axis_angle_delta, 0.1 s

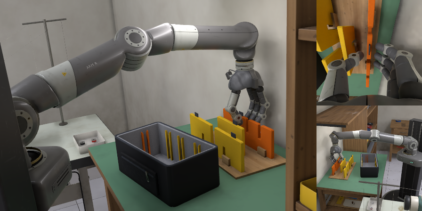R 566 -573 107, 1 0 -100, 50 -87 0, 29, tips 0 -28 176, 30 25 178, 0 25 178, -30 26 178. Base. Camera -679 -480 559, 94 16 -30, 14 -99 -10

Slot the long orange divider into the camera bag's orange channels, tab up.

position: 0.0 0.1 0.0; gripper: 2.3; thumb: 0.0 0.5 0.0; index: 0.0 -0.5 0.0; middle: 0.0 -0.5 0.0; ring: 0.0 -0.5 0.0
base: 0.0 0.0 0.0
